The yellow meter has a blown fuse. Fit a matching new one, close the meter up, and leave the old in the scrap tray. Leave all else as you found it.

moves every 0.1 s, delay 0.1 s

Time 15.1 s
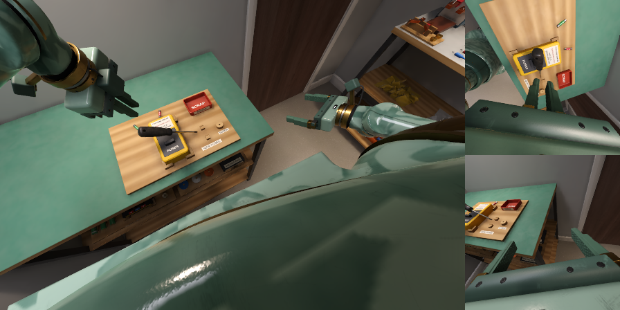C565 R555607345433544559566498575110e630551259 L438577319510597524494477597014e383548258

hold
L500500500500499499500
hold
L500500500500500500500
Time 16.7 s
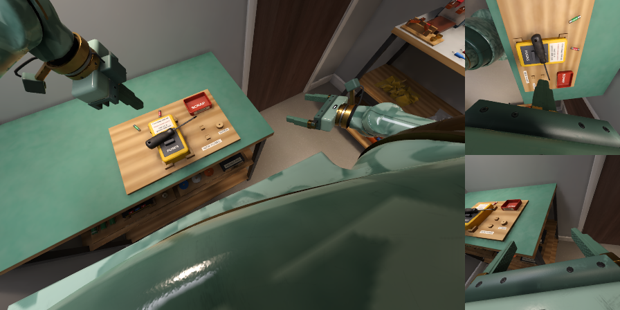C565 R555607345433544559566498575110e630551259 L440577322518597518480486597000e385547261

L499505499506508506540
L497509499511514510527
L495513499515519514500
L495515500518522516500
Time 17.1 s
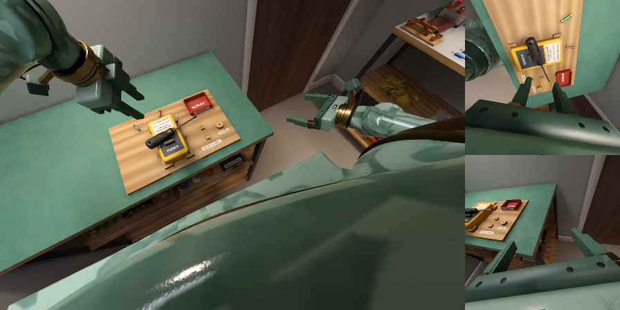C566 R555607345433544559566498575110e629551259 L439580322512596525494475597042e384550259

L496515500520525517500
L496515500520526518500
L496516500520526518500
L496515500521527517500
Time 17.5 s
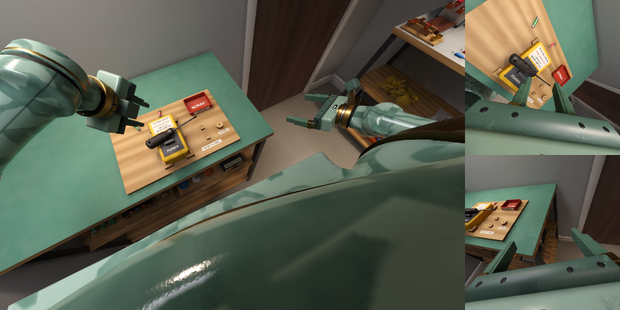C565 R555607345433544559566498576110e629551259 L437587322502587550537453580042e383563251

L496514500520526516500
L496514499519526515500
L497513499519526514500
L497513499518526514500
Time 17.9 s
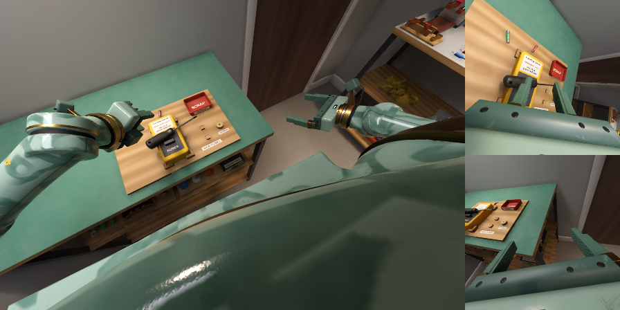C565 R555607345433544559566498576110e630551259 L436593322507569572574448543042e380573235

L497512498518525513500
L497512498517525512500
L497512497516525511500
L497512497516525511500
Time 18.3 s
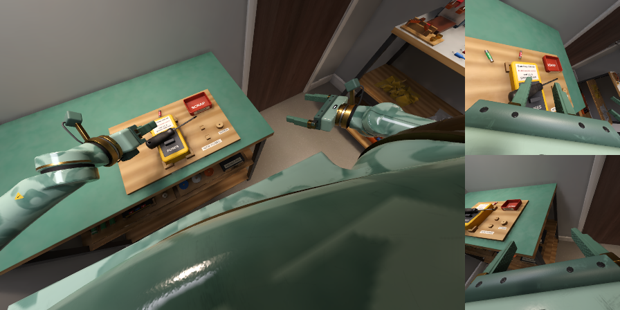C565 R555607345433544559566498575110e630551259 L435599321526552582591459497042e376571220

L497512496515525511500
L497510495514524509500
L496509495513523508500
L495508496511522508500
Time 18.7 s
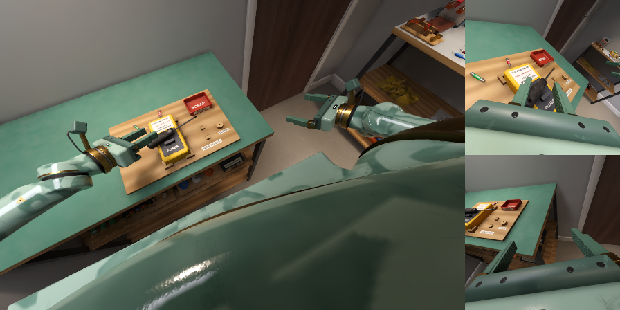C565 R555607345433544559566498575110e630551259 L434604320549539578587479456042e371562217

L494507495509522508500
L494506495506519507500
L497505496504513505500
L500503498502507502500
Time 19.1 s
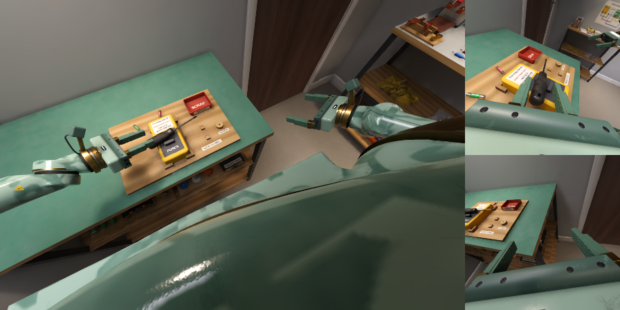C566 R555607345433544559566498575110e630551259 L431608318567535565570497429042e369546229

hold
hold
L500499500
hold
hold
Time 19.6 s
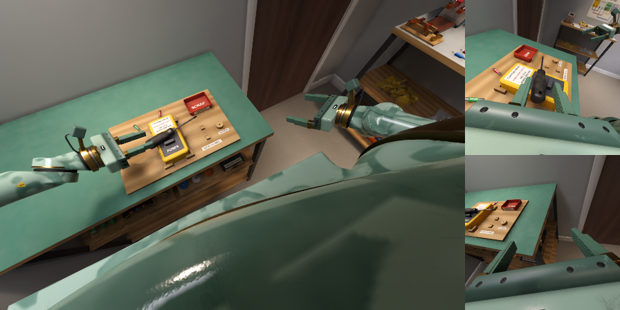C565 R555607345433544559566498575110e630551259 L431608317570535562566500425042e369545231

L502505502501500499500
L504510504502499499500
L506515506502499499500
L507517507501500498500
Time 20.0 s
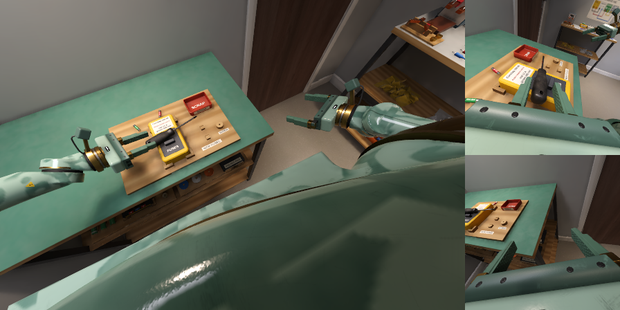C565 R555607345433544559566498575110e630551259 L432612318570533563566501425042e370548231

L506513506
L504508504
L502504501
hold
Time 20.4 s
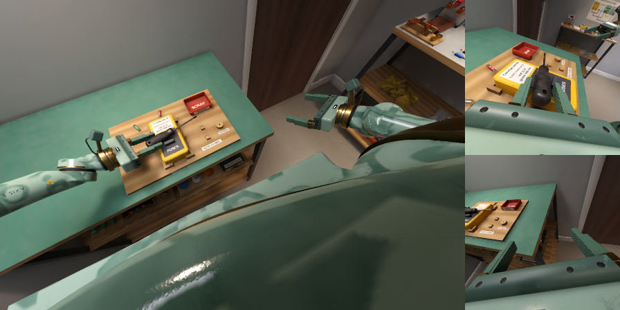C565 R555607345433544559566498575110e630551259 L435617321571532563566500425042e372554235

hold
L500499500500500500460
L500499500500500500460
L500500500500500500490
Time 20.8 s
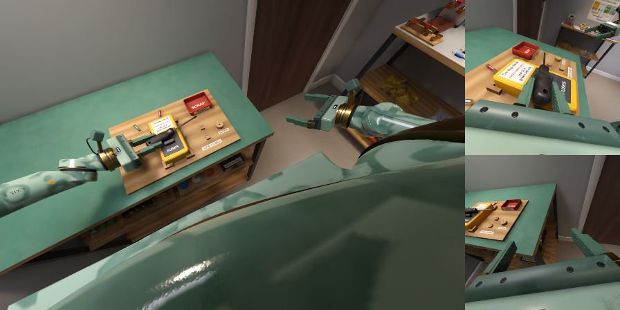C565 R555607345433544559566498575110e630551259 L435617321571532563566500425033e372554235

L500500499500500500490
L500500499501500500490
hold
hold
hold
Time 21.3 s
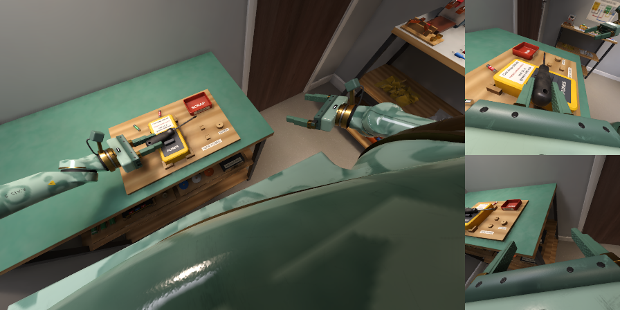C565 R555607345433544559566498575110e630551259 L435617321571531563566500425033e372555234

hold
L500496500
L500491500499499500500
L500486501497496498500
L500484501495492496500
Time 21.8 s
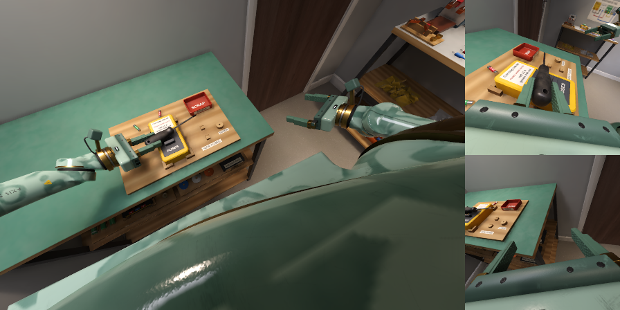C566 R555607345433544559566498575110e630551259 L435615321570532564567499426033e372554234

L500485503491486493500
L501487505488482490500
L502488505486480489500
L501488504485479488500
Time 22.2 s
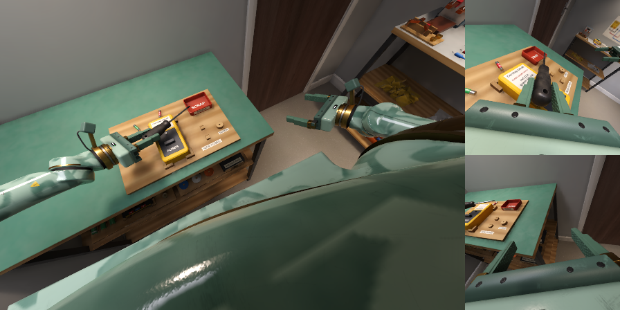C565 R555607345433544559566498575110e630551259 L435609323558535573581480445033e370555228

L500487504485480488500
L499486504485480489500
L499484505486479489500
L499483504486479489500
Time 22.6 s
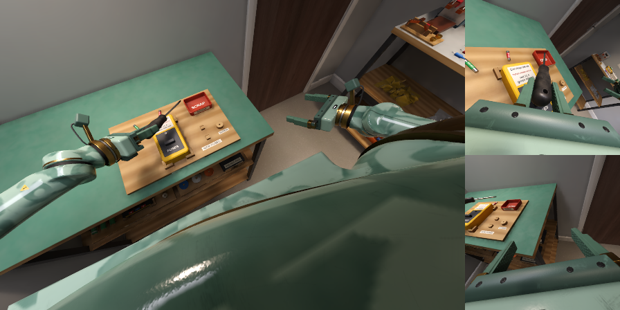C565 R555607345433544559566498575110e630551259 L435603324542545579587455479033e374567220

L500482504485479489500
L500482504485479489500
L501482503485478488500
L501481502485478488500
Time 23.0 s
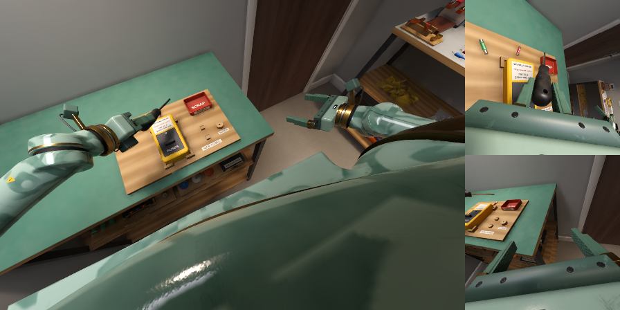C565 R555607345433544559566498575110e630551259 L435596326525558577578441519033e377571225

L501480502485478488500
L501480502484478488500
L501481502484478488500
L502482501485478488500
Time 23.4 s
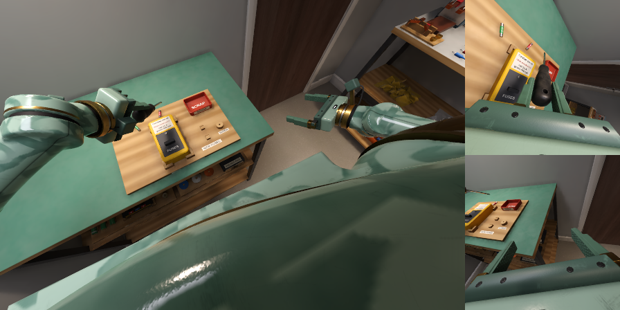C565 R555607345433544559566498575110e630551259 L436587326513572568554437556033e379569238

L503482501485478488500
L502483501484478488500
L502484500484478488500
L502485500485478487500
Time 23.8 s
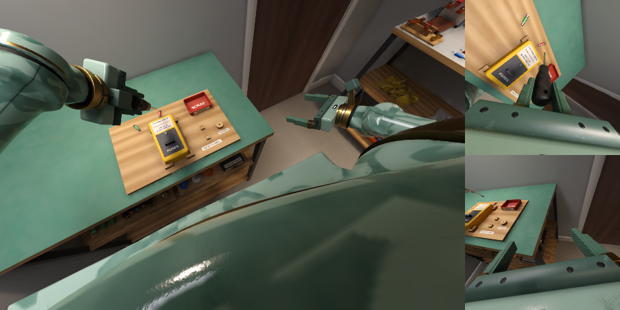C565 R555607345433544559566498575110e630551259 L437580327507585552519448583033e382559251

L503487500485478487500
L504489500485478488500
L504491500485479488500
L504493500485479487500
